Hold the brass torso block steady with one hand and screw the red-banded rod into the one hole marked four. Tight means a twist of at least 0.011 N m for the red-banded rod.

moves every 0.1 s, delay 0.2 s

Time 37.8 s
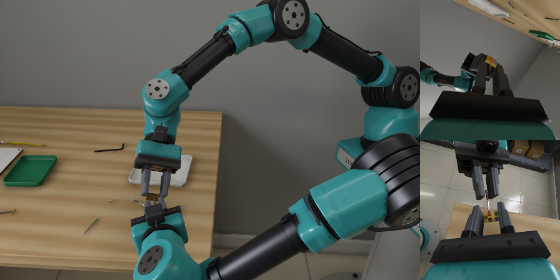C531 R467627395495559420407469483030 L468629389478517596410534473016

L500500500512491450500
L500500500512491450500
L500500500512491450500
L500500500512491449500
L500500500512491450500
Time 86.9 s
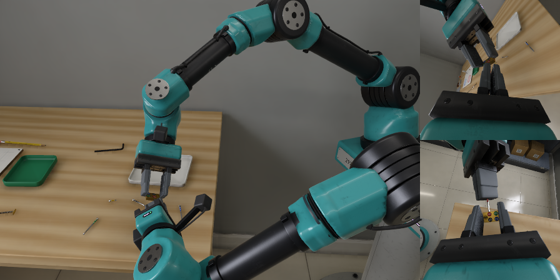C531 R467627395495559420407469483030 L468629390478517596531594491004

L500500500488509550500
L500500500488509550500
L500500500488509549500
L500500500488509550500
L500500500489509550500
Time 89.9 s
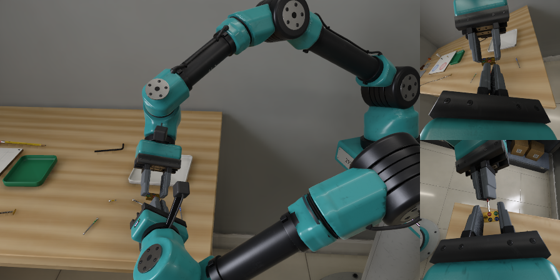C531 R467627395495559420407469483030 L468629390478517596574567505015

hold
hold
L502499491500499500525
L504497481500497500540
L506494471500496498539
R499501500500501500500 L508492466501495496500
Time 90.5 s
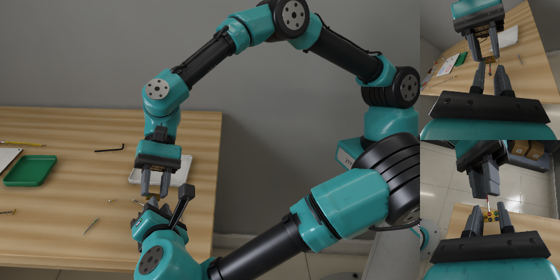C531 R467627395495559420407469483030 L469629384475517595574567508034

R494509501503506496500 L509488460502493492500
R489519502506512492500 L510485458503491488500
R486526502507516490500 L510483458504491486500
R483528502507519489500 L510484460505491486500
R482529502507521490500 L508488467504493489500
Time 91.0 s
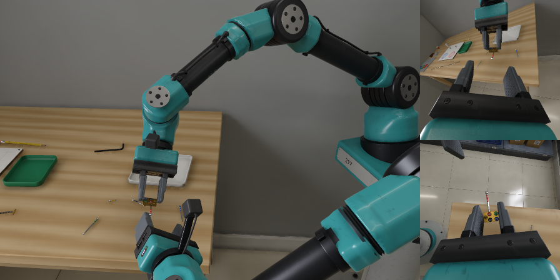C531 R463634395489565425402479496030 L474622365466518592583553520059

R482530502506522490500 L506490475503495492500
R481532502504523491500 L503495487501497496500
R481532503503523492500 L501498496
R484529502502518494500
R489526501501513496500
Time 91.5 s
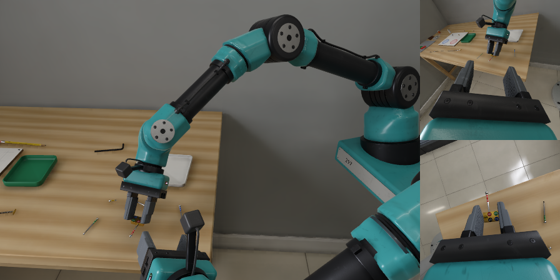C531 R453651397476575439406497533030 L476618354460519590586541529059

R494521501500508498500
R498515500
R499512500
R500511500
R500507501
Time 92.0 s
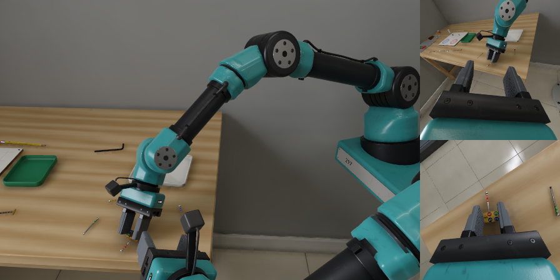C531 R449661397471577443411500545030 L476618354460519590586541529059

hold
hold
hold
R500501500500500500514
hold
hold
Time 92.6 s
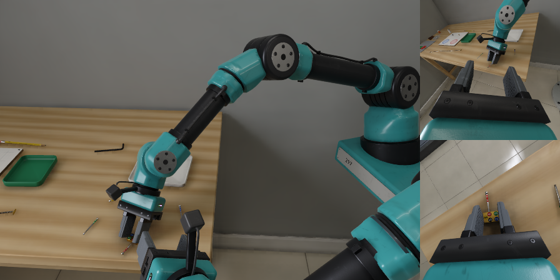C531 R449663397471576442411500545030 L476618354460519590586541529059

hold
R499496500
R499487500500500501500
R501476501499500502516
R505469505
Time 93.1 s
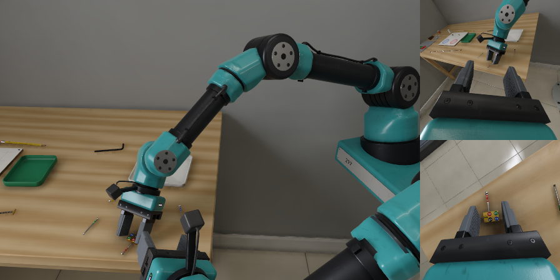C531 R449659397470576442411499545044 L476618354460519590586541529059

R510465511500499500500
R516463519
R520463524500499499500
R521463525501499499500
R518468522501499499500
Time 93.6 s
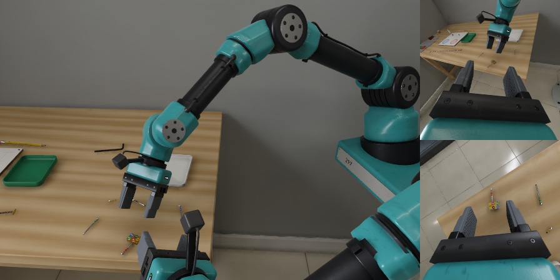C531 R456642405470576442410499544060 L476618354460519590586541529059

R515475517
R510484512
hold
hold
hold
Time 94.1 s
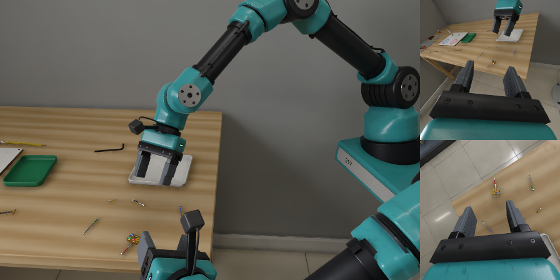C531 R463630413471576442410499544060 L476618354460519590586541529059

R500499500
hold
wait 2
R500499500
hold
hold
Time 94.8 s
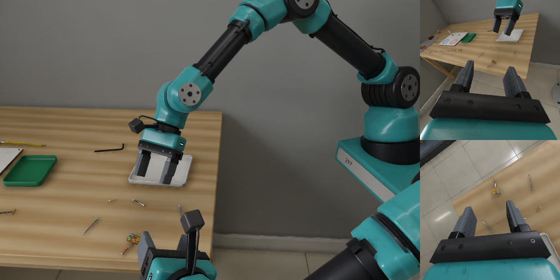C531 R463630413472576442410500543060 L476618354460519590586541529059

hold
hold
hold
hold
hold
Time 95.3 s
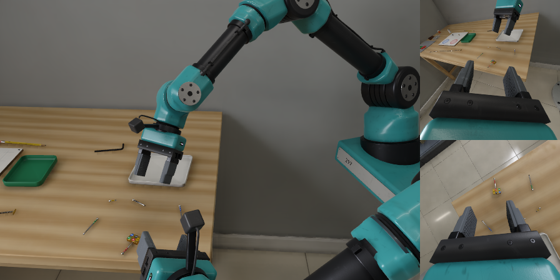C531 R463630413472576442410500543060 L476618354460519590586541529059

hold
hold
hold
hold
hold
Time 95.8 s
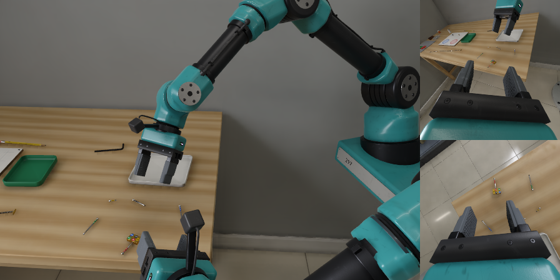C531 R463630413472576442410500543060 L476618354460519590586541529059

done
